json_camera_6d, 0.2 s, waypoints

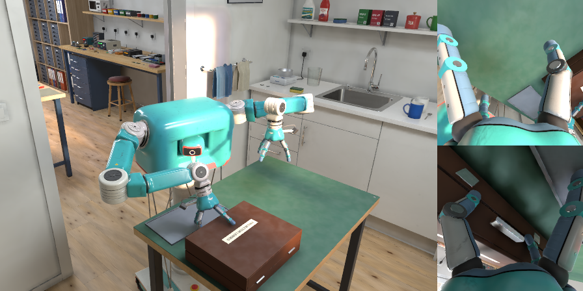R -15 296 1294, 29 95 13, 65 -30 70, 101, tips 0 -65 121, 97 0 107, 0 49 123, -101 0 104. L 234 41 1497, 4 93 36, 75 22 -63, 126, tips 0 72 123, 96 0 109, 0 -73 123, -96 0 109. Base. Camera 847, 2 -91 -41
{"right": {"position": [-0.015, 0.296, 1.294], "rotation": [-0.701, 0.112, 0.705, 0.654, -0.295, 0.697], "gripper": 0.101, "thumb": [0.000, -0.065, 0.121], "index": [0.097, 0.000, 0.107], "middle": [0.000, 0.049, 0.123], "ring": [-0.101, 0.000, 0.104]}, "left": {"position": [0.234, 0.041, 1.497], "rotation": [0.663, -0.293, 0.688, 0.747, 0.216, -0.628], "gripper": 0.126, "thumb": [0.000, 0.072, 0.123], "index": [0.096, 0.000, 0.109], "middle": [0.000, -0.073, 0.123], "ring": [-0.096, 0.000, 0.109]}, "base": [0.000, 0.000, 0.000]}

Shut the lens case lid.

{"right": {"position": [-0.016, 0.296, 1.294], "rotation": [-0.701, 0.111, 0.704, 0.653, -0.295, 0.697], "gripper": 0.109, "thumb": [0.000, -0.063, 0.124], "index": [0.099, 0.000, 0.106], "middle": [0.000, 0.062, 0.122], "ring": [-0.101, 0.000, 0.104]}, "left": {"position": [0.234, 0.041, 1.497], "rotation": [0.663, -0.293, 0.688, 0.747, 0.216, -0.628], "gripper": 0.126, "thumb": [0.000, 0.073, 0.123], "index": [0.096, 0.000, 0.109], "middle": [0.000, -0.073, 0.123], "ring": [-0.096, 0.000, 0.108]}, "base": [0.000, 0.000, 0.000]}
